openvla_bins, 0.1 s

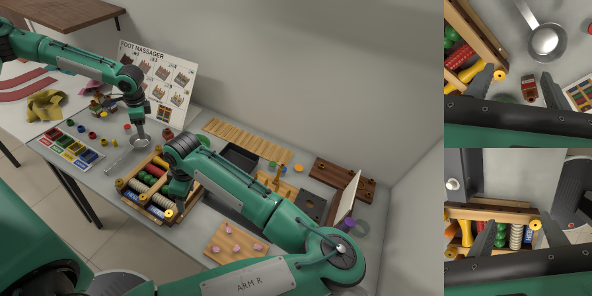R -108 148 736, -7 69 72, -26 69 -68, 65. L -298 -72 920, -6 68 73, -23 -72 66, 70. Base. Camera 780, 6 -68 -73

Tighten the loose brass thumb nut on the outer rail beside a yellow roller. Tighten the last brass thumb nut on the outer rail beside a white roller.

144 123 130 129 128 128 164 121 125 128 129 123 123 167 128 128 128
